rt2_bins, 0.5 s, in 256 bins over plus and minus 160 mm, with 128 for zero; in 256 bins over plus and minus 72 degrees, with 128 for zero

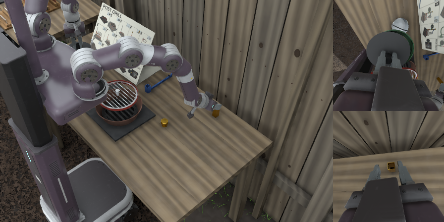R 605 -349 92, 73 5 -68, 7 -100 0, 51. L 265 261 265, -1 -1 -100, 87 -50 0, 19. Base. Camera -440 -1177 1427, 46 51 -73, 74 -67 0

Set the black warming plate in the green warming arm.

0 128 128 128 128 128 128 117 137 122 103 127 127 128 255 128 128 128
